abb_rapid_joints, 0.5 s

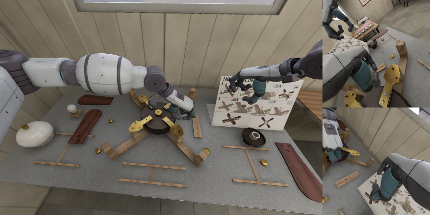R joints 127 73 -96 124 79 -55 23, 645 -264 274, 1 1 -100, 85 52 1, 22, tips 24 28 133, 25 87 135, 9 54 92. L joints 113 43 -98 118 92 -42 -17, 573 -32 148, 1 -7 -100, -5 100 -7, 0, tips 24 -43 133, 27 -71 136, 9 -54 88. Torso joints 429. Base. Camera 217 13 620, 66 11 -75, 16 -99 0
T_ROB_R: MoveAbsJ [126.6,73.3,-96.4,123.6,79.0,-54.8,23.3], vmax, fine, tool0;
T_ROB_R: g_MoveTo 22.1;
T_ROB_R: Set_thumb [24.3,28.2,133.4];
T_ROB_R: Set_index [25.1,87.2,134.8];
T_ROB_R: Set_middle [8.7,54.2,92.4];
T_ROB_L: MoveAbsJ [112.7,43.4,-97.8,118.1,92.1,-41.7,-17.4], vmax, fine, tool0;
T_ROB_L: g_MoveTo 0.0;
T_ROB_L: Set_thumb [24.3,-43.4,133.2];
T_ROB_L: Set_index [27.0,-70.9,135.5];
T_ROB_L: Set_middle [8.8,-54.4,87.9];
Set_torso [428.8];
Set_base [0.0,0.0,0.0];

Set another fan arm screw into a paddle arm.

T_ROB_R: MoveAbsJ [126.6,73.2,-96.5,123.6,79.0,-54.9,23.3], vmax, fine, tool0;
T_ROB_R: g_MoveTo 22.0;
T_ROB_R: Set_thumb [24.4,28.2,133.4];
T_ROB_R: Set_index [25.0,87.2,134.8];
T_ROB_R: Set_middle [8.8,54.2,92.5];
T_ROB_L: MoveAbsJ [111.2,58.7,-95.8,119.9,106.1,-47.5,-39.6], vmax, fine, tool0;
T_ROB_L: Set_thumb [23.9,-44.4,132.1];
T_ROB_L: Set_index [27.0,-69.6,134.7];
T_ROB_L: Set_middle [8.7,-54.3,88.4];
